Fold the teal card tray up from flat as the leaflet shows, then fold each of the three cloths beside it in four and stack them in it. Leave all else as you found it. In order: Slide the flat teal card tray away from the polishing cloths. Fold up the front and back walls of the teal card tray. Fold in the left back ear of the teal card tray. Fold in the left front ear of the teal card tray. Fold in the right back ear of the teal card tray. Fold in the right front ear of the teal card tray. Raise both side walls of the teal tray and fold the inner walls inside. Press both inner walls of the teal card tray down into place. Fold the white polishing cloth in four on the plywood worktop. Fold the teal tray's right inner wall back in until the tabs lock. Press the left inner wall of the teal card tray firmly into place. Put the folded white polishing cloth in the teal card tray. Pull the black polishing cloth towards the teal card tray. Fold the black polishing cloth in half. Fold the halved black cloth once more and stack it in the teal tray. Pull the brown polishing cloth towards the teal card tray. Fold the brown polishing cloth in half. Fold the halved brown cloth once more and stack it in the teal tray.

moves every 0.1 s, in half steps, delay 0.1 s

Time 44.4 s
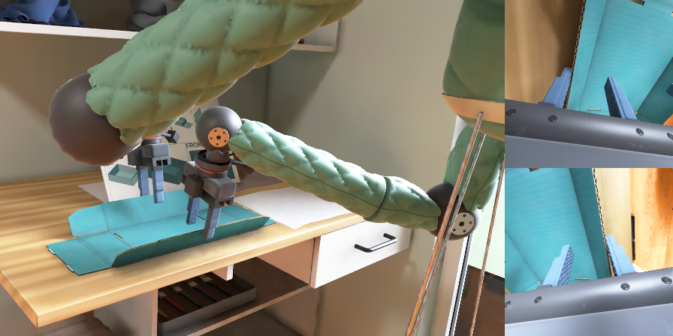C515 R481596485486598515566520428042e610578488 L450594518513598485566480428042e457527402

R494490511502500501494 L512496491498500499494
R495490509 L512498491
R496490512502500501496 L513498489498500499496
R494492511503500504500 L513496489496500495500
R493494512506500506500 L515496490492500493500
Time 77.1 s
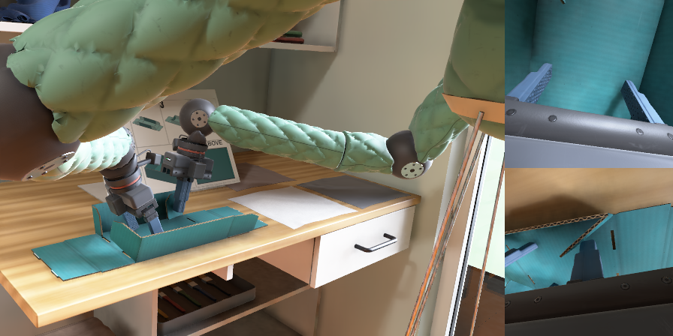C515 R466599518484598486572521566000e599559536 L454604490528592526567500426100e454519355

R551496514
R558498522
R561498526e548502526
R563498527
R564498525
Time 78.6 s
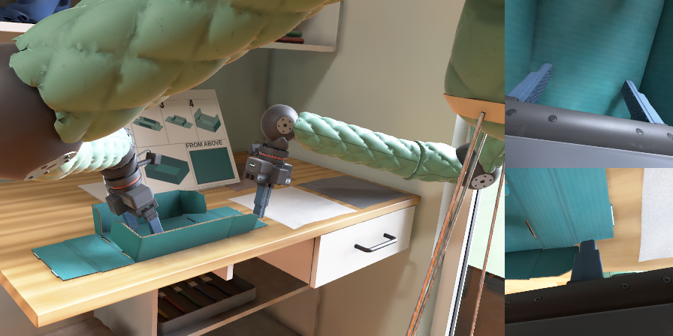C515 R512599517484598486572521566000e644565543 L454604490528593526567500426100e454519355

R527500446
R506498442e488510480
R485498449e468510483
R474496461
R474498477
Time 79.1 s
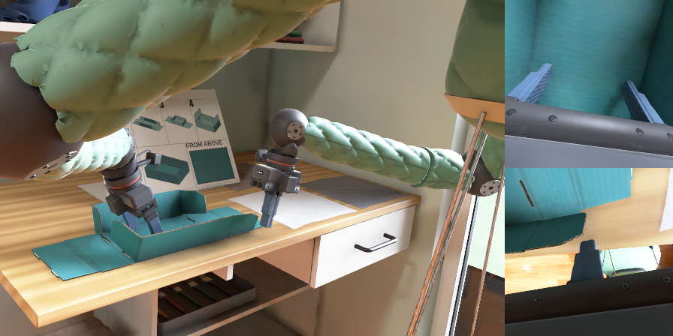C515 R514599504484598486572521566000e645567538 L454604490528593526567500426100e454519355

R478498486
R489498494
hold
hold
hold
R499498506
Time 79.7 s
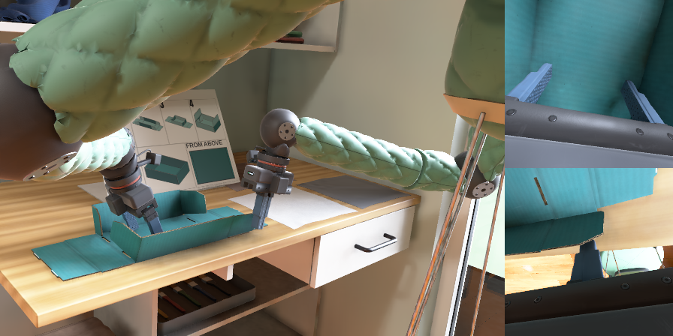C515 R511599501484598486572521566000e640568535 L454604490528593525567500426100e454519355

R492498514
R486498522
R483498527
R479498530
R476500528
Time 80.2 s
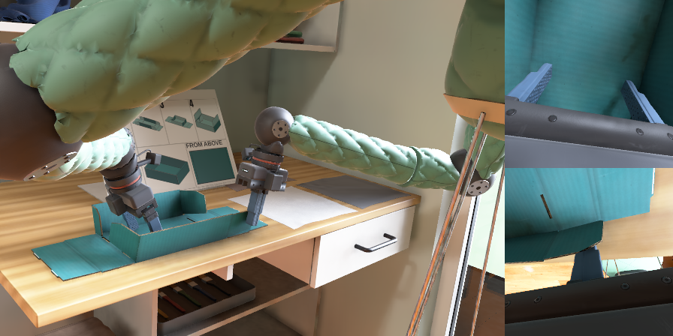C515 R507599506484598486572521566000e638568537 L454604490528593526567500426100e454519355

R472500526
R470500522
R465502518
R466500513
R463498505
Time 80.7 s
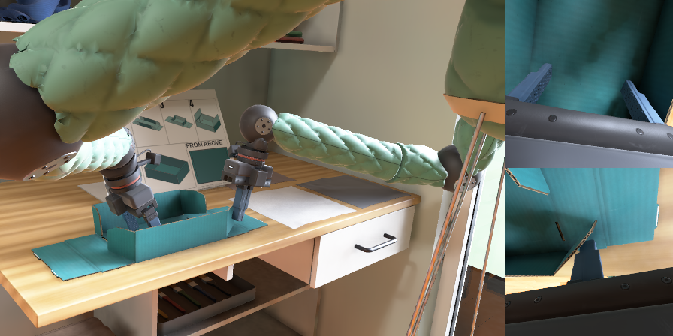C515 R499599512485598486572521566000e631566538 L454604490528593526567500426100e454519355

R462496498
R464498487
R467496482
R469496477
R474498472
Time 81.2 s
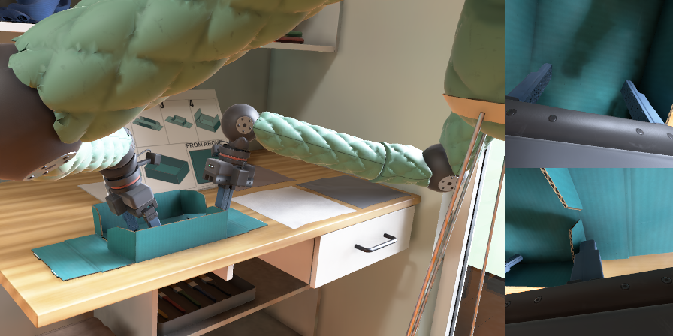C515 R489599510485598486572521566000e621566536 L454604490528593526567500426100e454519355

R477498467
R482498465
R489496467
R496498470
R499498477
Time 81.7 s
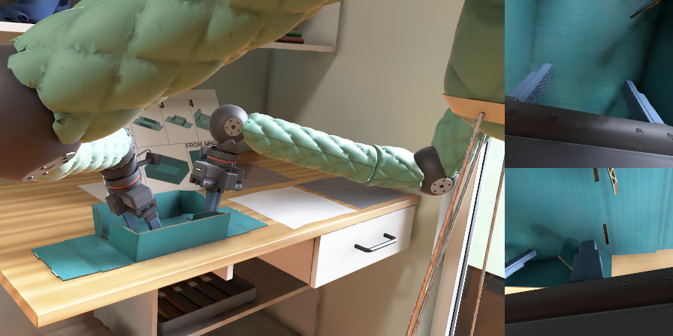C515 R483599501485598486572521566000e615567531 L454604490528593526567500426100e454519355

R501498482
hold
R502498496
hold
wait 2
R505498512e496492512
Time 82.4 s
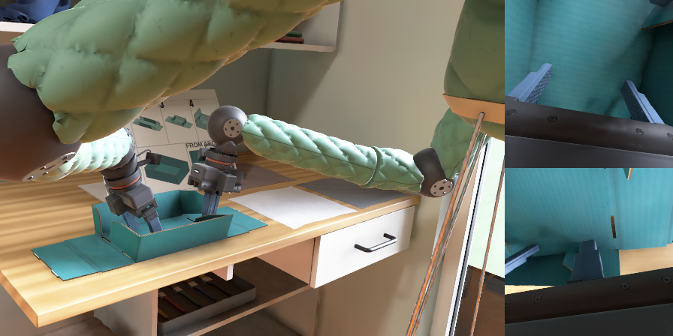C515 R483599498484598486572521566000e614568529 L454604490528593526567500426100e454519355

R508498523
R512496536
R519496544
R525498550
R531498553500500500510
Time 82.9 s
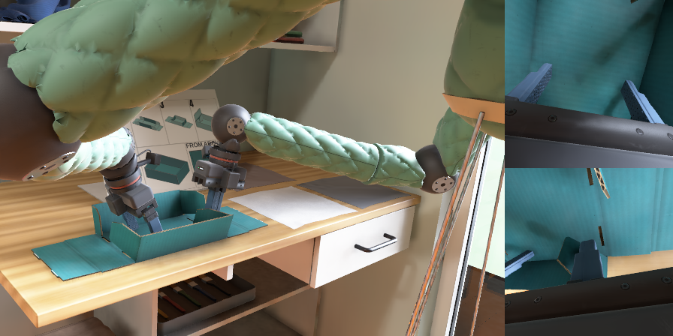C515 R485599505484598486572521566000e617566534 L454604490528593526567500426100e454519355

R535498553500500500508
R536498551500500500517
R536496551501500498500
R534496555504500497533
R530500555507500492500
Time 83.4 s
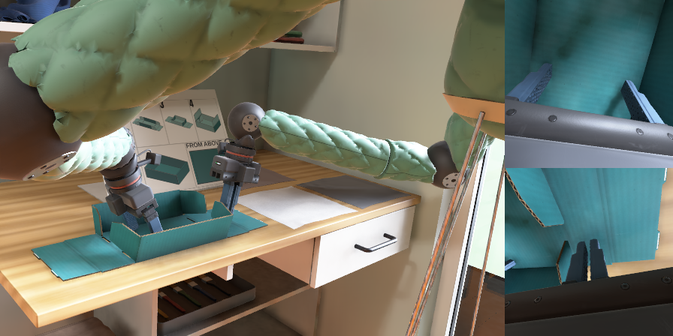C515 R494599519485598486572521566014e626564540 L454604490528593525567500426100e454519355

R524502556510500490526
R520506547510500490500
R518512535510500490511
R509514516507500492500
R505516507505500496500
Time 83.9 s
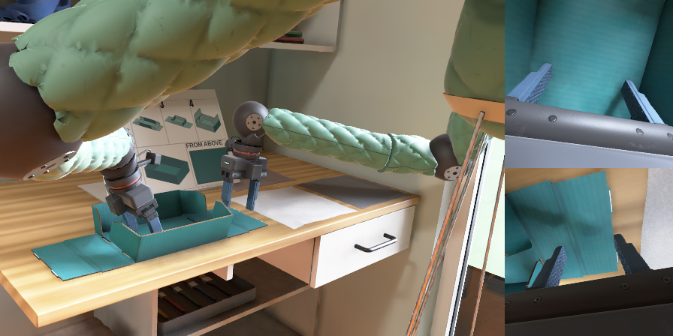C515 R499601531493600494573509567070e628561547 L454604490528593525567500426100e454519355

hold
R503502499
hold
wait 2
R502502501
R500506500501500498500
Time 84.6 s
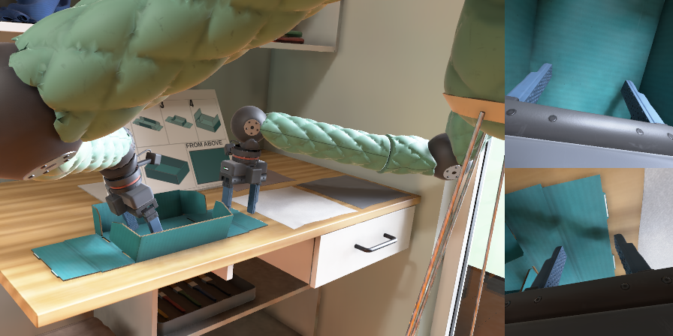C515 R500604532495600496573506568070e628561547 L454604490528593526567500426100e454519355

R501508498
R499504497
R499502497e489498503
R496500495e486496501
R496498495e487498500
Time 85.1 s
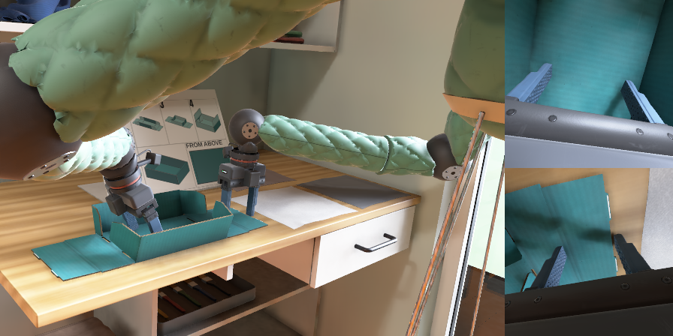C515 R499605532496600496574506568070e627561546 L454604490528593526567500426100e454519355

R498498495
R500496496499500502500
R499492497496500503500
R501488498494500506500
R501484498493500510500
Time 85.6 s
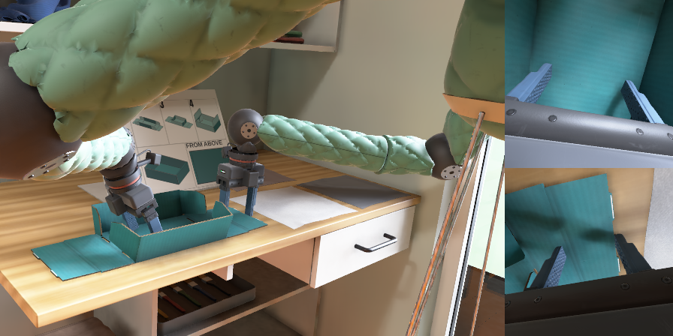C515 R498605531495600496574506567071e626561546 L454604490528593525567500426101e454519355

R501480498490500510500
R499478497489500512500
R499476497489502512500
R499474497489502512500
R498472495489500512500
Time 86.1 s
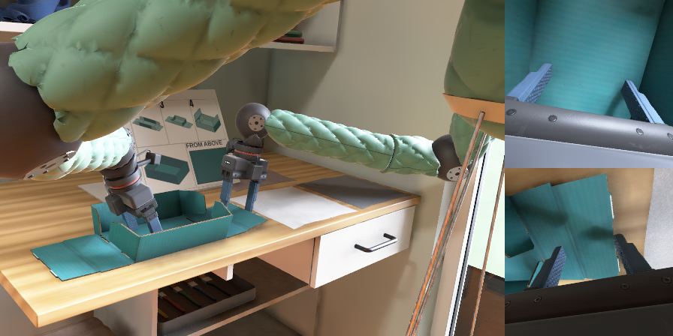C515 R498601531487598488573518566072e631562546 L454604490528593525567500426101e454519355

R498472495490500510500
R498474495491500509500
R497476494493500510500
R497478494493500508500
R497480496495500504500
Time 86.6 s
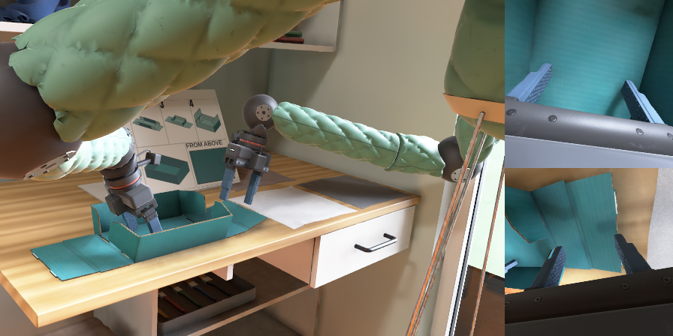C515 R497594530478596480571529564070e634562546 L454604490528593525567500426101e454519355

R498486499
R500492500499500502500
R503496499
R503496499
hold
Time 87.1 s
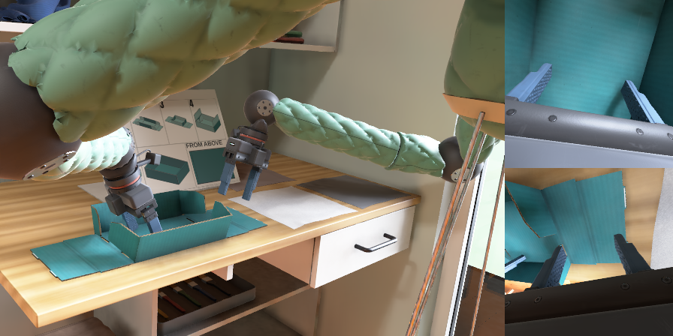C515 R496592529476595478570532564070e634562546 L454604490528593525567500426101e454519355

hold
L504492500500500500496
L504476500500500500489
L504450502
L501434498500498500496
L498428495496488500500
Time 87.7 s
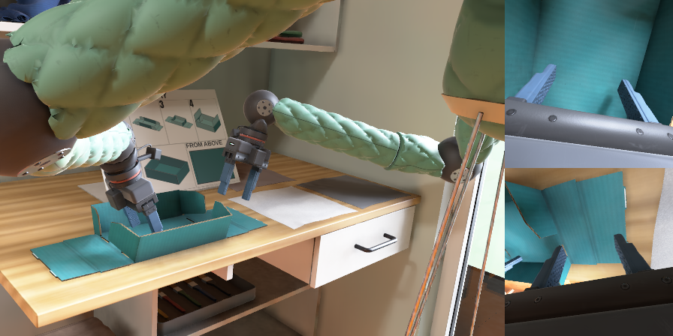C515 R496592529476595478570532564070e634562546 L454600490528593525567500426090e453517354

L492428489491476500496
L480432482491468500500
L475446475492468498500
L474464472492468498500
L473480474491468500496e494484490
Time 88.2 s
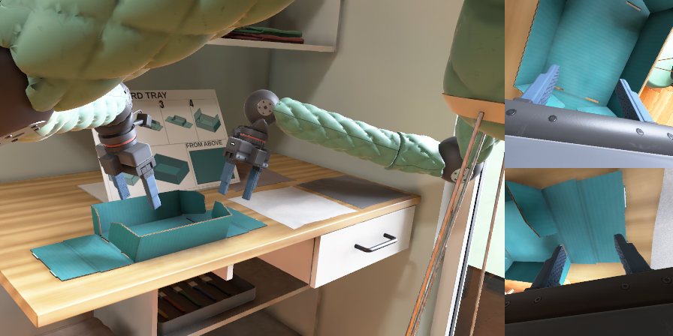C515 R496591529476595478570532564070e634562546 L450583486523594525581495442082e450510348

L475492475491468500500
L477496476491468500500
L475498475489468499500
L475498475489468499497
L474498472491468500500
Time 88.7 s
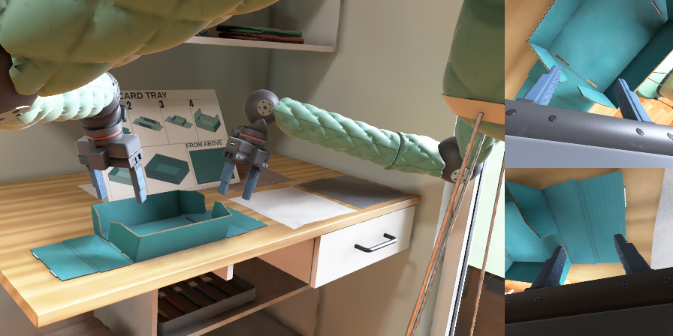C515 R496591529476595478570532564070e634562546 L442581480517596523595491469078e450506343

L476498473491468500500
L476500473491468500500
L475500475491468500497
L475498475491468500500
L475498475491468500500
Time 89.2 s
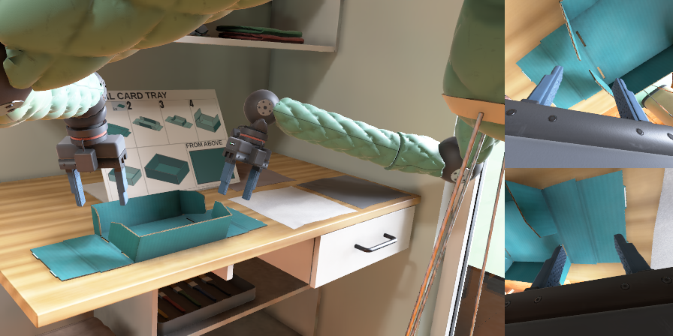C515 R496591529476595478570532564070e634562546 L435581472511597519599489499072e450504339

L477500476491468500500
L477500476491468500500
R505498503502500496500 L478500477491468500500
R507500504506500494500 L480502478491468500497
R508504507508500493500 L479508480491468500500
